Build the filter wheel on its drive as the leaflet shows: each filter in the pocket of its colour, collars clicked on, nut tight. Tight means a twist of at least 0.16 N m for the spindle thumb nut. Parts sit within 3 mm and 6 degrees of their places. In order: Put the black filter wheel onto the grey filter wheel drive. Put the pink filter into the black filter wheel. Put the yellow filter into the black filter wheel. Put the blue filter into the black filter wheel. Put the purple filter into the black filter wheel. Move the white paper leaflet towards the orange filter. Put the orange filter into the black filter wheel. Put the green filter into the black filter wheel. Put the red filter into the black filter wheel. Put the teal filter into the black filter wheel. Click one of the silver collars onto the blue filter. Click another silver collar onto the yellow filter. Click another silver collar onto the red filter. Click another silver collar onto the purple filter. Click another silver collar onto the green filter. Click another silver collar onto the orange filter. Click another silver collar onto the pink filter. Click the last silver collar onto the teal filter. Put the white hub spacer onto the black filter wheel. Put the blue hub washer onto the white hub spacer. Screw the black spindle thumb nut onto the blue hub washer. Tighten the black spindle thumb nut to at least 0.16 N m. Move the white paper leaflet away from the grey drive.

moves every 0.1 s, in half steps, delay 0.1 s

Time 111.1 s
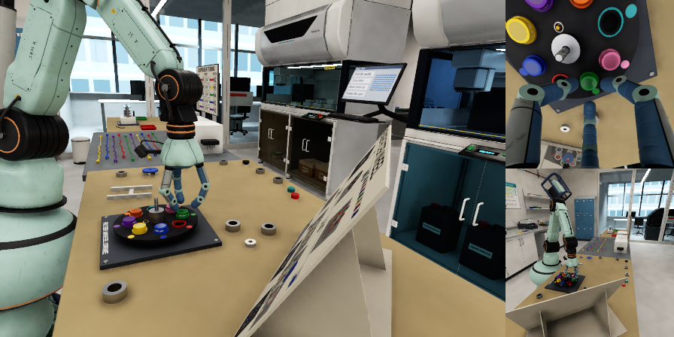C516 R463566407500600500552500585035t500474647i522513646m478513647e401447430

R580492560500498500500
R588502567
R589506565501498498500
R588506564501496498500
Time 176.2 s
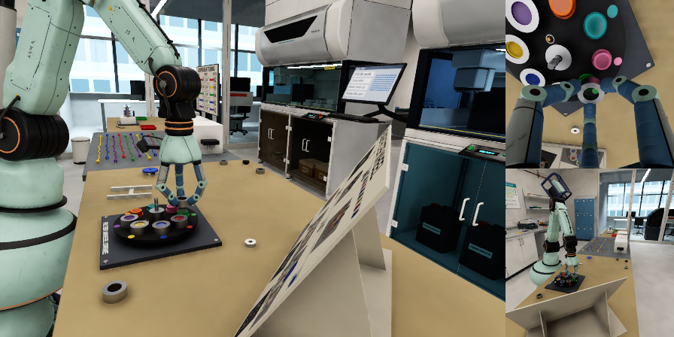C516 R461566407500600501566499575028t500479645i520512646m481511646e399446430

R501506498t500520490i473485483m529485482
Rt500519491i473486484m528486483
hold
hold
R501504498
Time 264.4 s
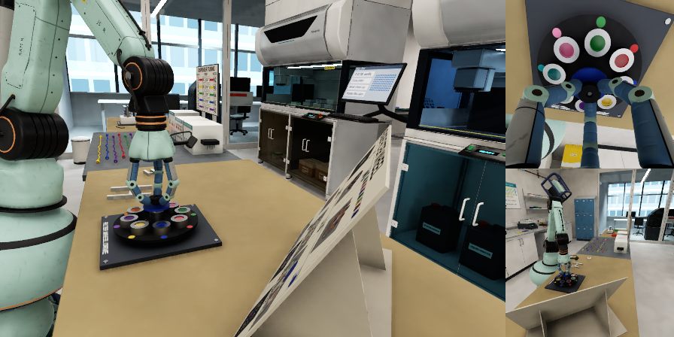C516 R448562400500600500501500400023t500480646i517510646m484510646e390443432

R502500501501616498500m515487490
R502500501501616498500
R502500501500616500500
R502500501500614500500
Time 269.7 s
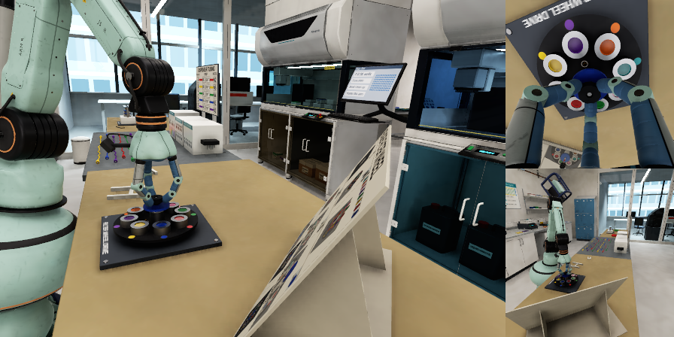C516 R448562400500600500549500587023t500480646i517509646m484511646e390443432

R500500500501616498500i481492490
R500500500503614500500m516488490
R500500500502614501500
R500500500500614500500
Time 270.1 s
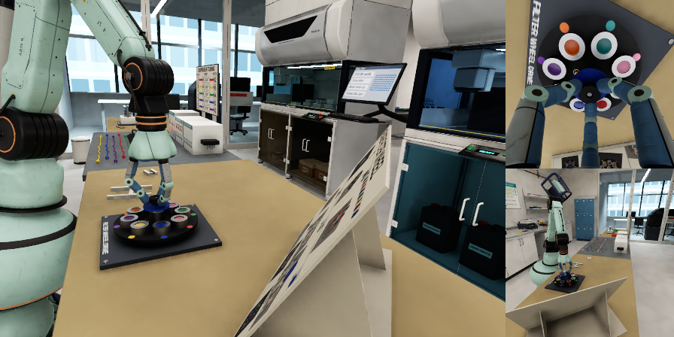C516 R448562400500600500598500518023t500480646i517509646m484511646e390443432

R500500500500614500500
R500500500501616498500
R500500500501616498500
R500500500500614500500
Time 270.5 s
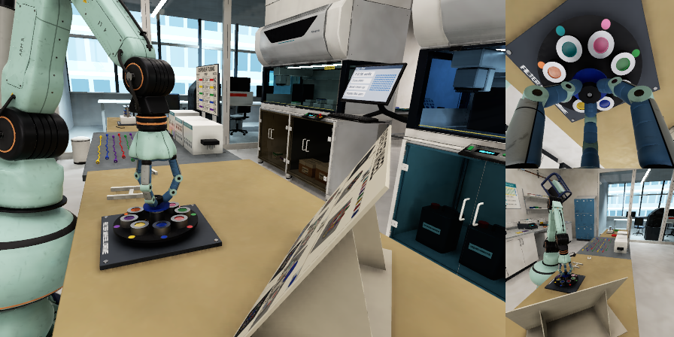C516 R448562400500600500577500436023t500480646i517509646m484511646e390443432

R500500500500614500500
R500500500500616500500
R500500500501614498500
R500500500501614498500
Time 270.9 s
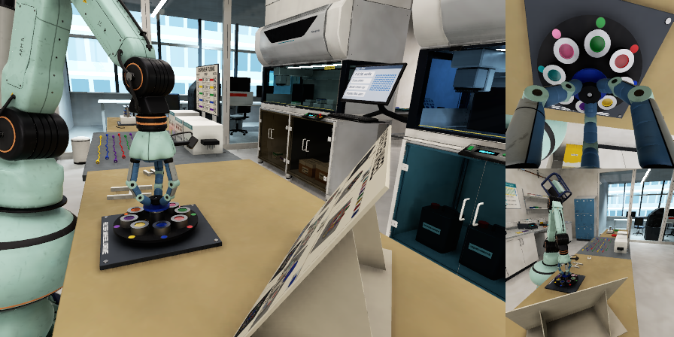C516 R448562400500600500500500400023t500480646i517509646m484511646e390443432

R500500500500614500500i480492490
R500500500500614500500
R499500502500614500500
R499500502502614501500
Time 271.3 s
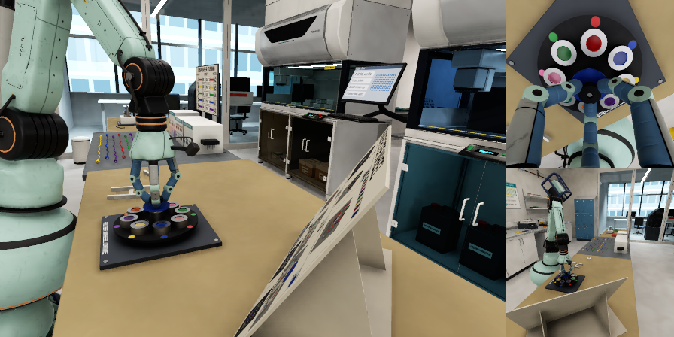C516 R449563400500600500423500436023t500481646i517509646m484511646e390443432

R500500500502614501500
R500500500500608500500
R499500502500566500500
R499500502500524500500
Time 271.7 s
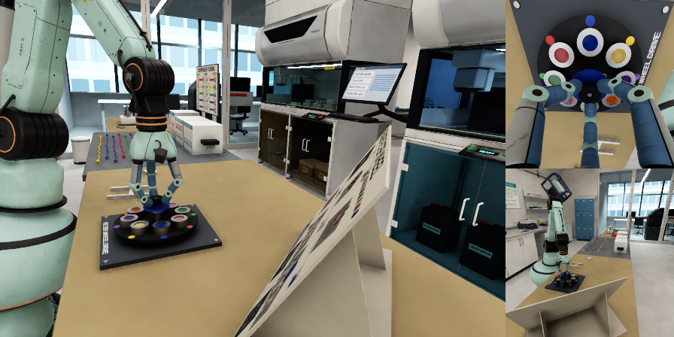C516 R448563400500600500401500515023t500481646i517509646m484511646e390443432

R502500501500504500500
hold
Rt500511495i485494492m512491493
R499500502500496500500t500504499i495498498m504497498
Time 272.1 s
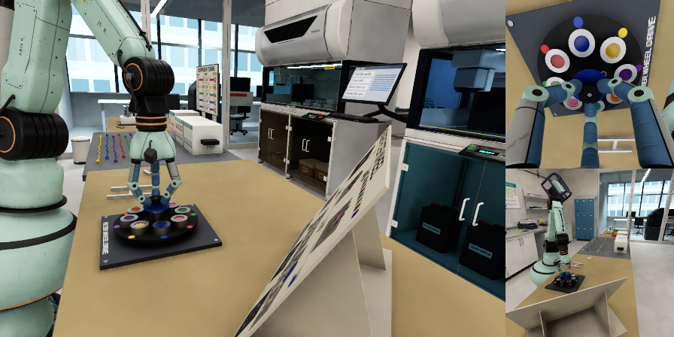C516 R448563400500600500403500526023t500480646i517509646m484511646e390443432

R499500502500492500500t500499500i501500500m499500500
R500500500500488500500t500497500i503501500m498501500
R500500500500476500500t500496500i504502500m496502500
R500500500500440500500
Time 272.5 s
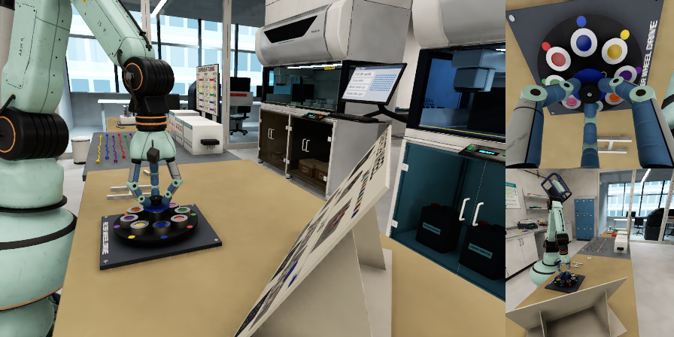C516 R448562400500600500402500518028t500477646i519510646m481512646e390443432

R500500500500404500500t500498500i503502500
R500500500500388500500t500498500m498501500
R500500500500386500500
R500500500500386500500i501501500
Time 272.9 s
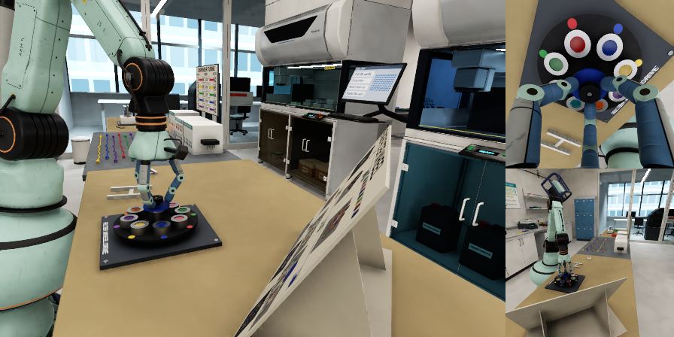C516 R448562400500600500414500449035t500474647i522512646m479513646e390443432

R500500500498388499500m499500500
R500500500498386499500
R500500500500386500500
R500500500499386502500
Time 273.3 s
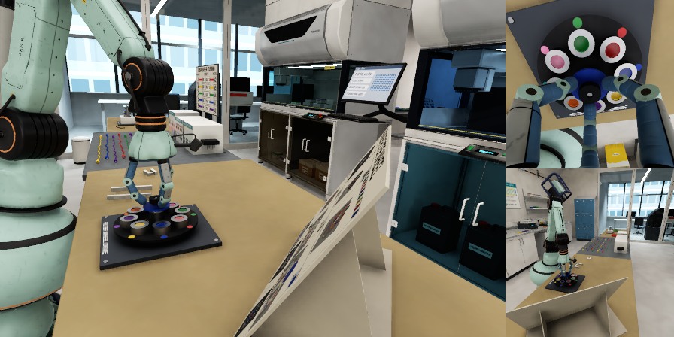C516 R448562400500600500483500401037t500474647i523513646m478513646e390443432

R500500500499384502500
R500500500500388500500
R500500500500386500500
R500500500500386500500
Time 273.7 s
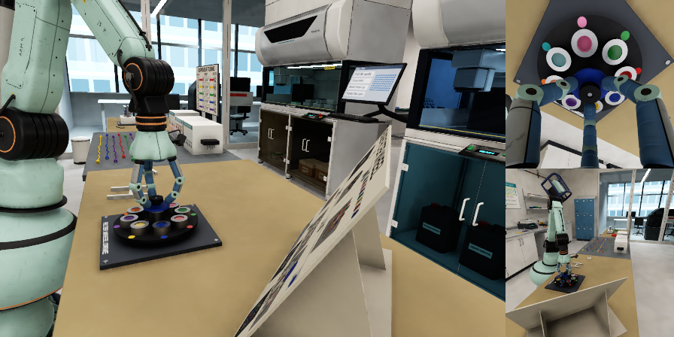C516 R448562400500600500565500424037t500474647i523513646m477513646e390443432

R500500500500388500500
R500500500500386500500
R500500500499384502500
R500500500497386500500
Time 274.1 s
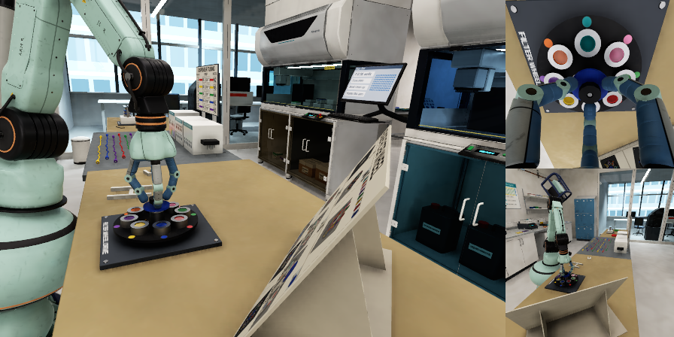C516 R448562400500600500600500500037t500474647i523513646m477513646e390443432

R500500500498386499500
R500500500500386500500
R500500500499386502500
R500500500499386502500
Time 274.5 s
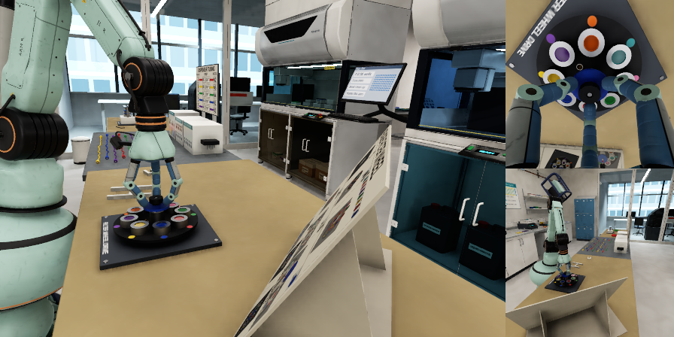C516 R448562400500600500565500576037t500474647i523513646m477513646e390443432

R500500500500386500500
R500500500500386500500
R500500500498386499500
R500500500498386499500
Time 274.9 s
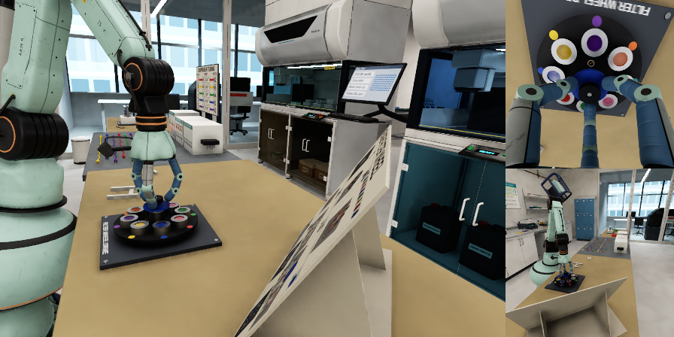C516 R448562400500600500483500599037t500474647i523513646m477513646e390443432

R500500500500394500500t500505500i496498500m503498500
R500500500500438500500
Rt500505500i496498500
R500500500500504500500t500505500i496498500m503498500
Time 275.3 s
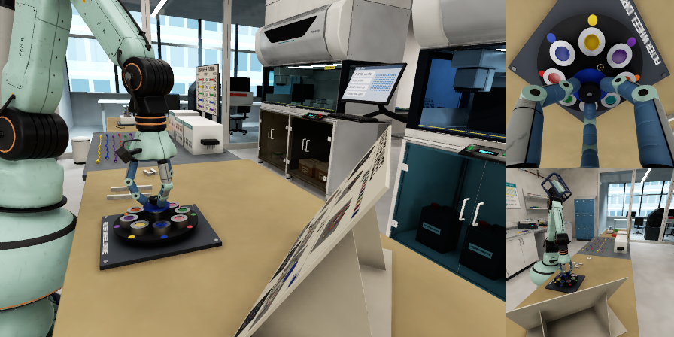C516 R448562400500600500430500572030t500478647i520511646m480512646e390443432

R500500500500518500500t500501500i496498500m503498500
R500502500500556500500i496498500m503498500
R499502502500596500500i501500500m501499501
R499500502502612501500t500508497i492497496m506496497
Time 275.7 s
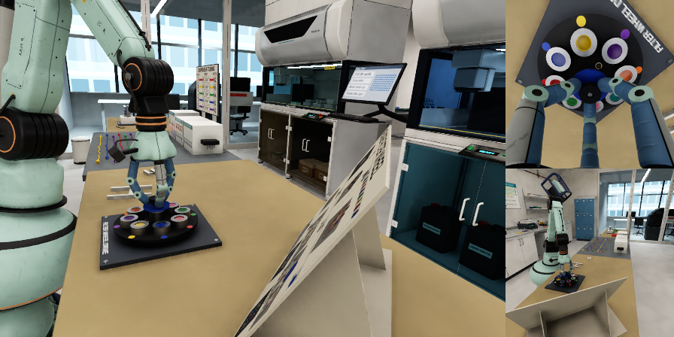C516 R448563400500600500455500589027t500478647i518509647m482511647e390443432

R502500501502616501500t500514494i485494492m513492493
R501500498500614500500t500517492i480490489m518489489
R500500500500616500500m516489490
R500500500500616500500t500515493m515488490
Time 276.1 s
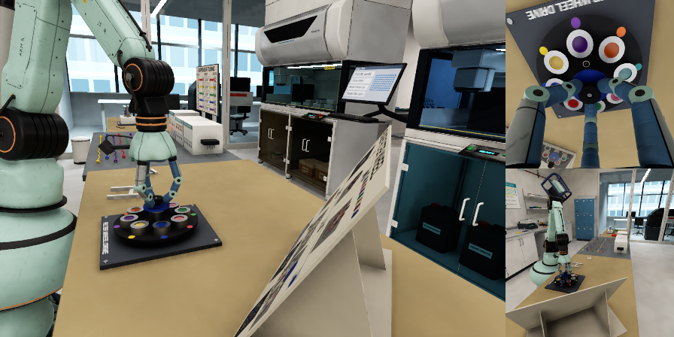C516 R448563400500600500539500592023t500481646i517510646m484511646e390443432

R500498500501616498500m515487490
R500498500501616498500
R500498500502614501500
R500498500502614501500
